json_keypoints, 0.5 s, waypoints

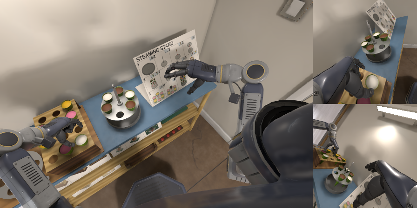R 409 -230 313, 35 45 -82, 50 65 57, 96, tips 15 -12 123, 21 106 124, 4 106 125, -13 107 122, -28 104 102. L 417 213 160, -9 -19 -98, -89 46 -1, 44, tips 15 -6 124, 15 -87 126, 6 -43 74, -10 -40 66, -22 -39 59. Base. Camera 98 -24 734, 51 -19 -84, -34 -94 0
{"right": {"points": [367.4, -284.5, 411.1, 380.4, -267.6, 279.6, 438.5, -192.4, 346.1], "thumb": [14.9, -12.0, 123.1], "index": [21.1, 105.7, 124.2], "middle": [4.0, 106.3, 125.3], "ring": [-12.5, 106.7, 121.6], "little": [-28.1, 104.4, 102.2]}, "left": {"points": [428.2, 236.2, 277.4, 388.7, 228.2, 159.8, 446.0, 198.5, 160.3], "thumb": [15.1, -5.8, 124.2], "index": [14.8, -87.2, 125.5], "middle": [6.2, -43.3, 74.0], "ring": [-9.6, -39.8, 65.7], "little": [-21.5, -39.5, 59.0]}, "base": [0.0, 0.0, 0.000]}

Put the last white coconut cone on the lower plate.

{"right": {"points": [367.8, -284.8, 410.9, 380.8, -267.9, 279.3, 439.0, -192.8, 345.8]}, "left": {"points": [421.3, 239.9, 262.5, 381.1, 232.1, 145.2, 438.2, 202.3, 145.3], "thumb": [14.6, -6.5, 124.2], "index": [14.9, -86.7, 125.5], "middle": [6.2, -43.3, 74.1], "ring": [-9.7, -40.3, 65.5], "little": [-21.3, -39.4, 58.7]}}
